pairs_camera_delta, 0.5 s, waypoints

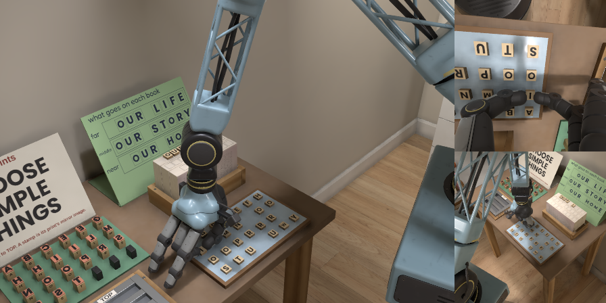R -58 220 1129, -3 86 52, -71 35 -62, 11, tips 0 -18 157, 30 114 166, 0 16 160, -30 109 169. Camera 1608, -2 -83 -56

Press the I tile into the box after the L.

position x=+1 y=-42 z=-8 rotation rx=-0.3 ry=-0.1 rz=+0.2 grip=-11 thumb thumb_x=+0 thumb_y=+2 thumb_z=-1 middle middle_x=+0 middle_y=-4 middle_z=-2 ring ring_x=+0 ring_y=-3 ring_z=+2
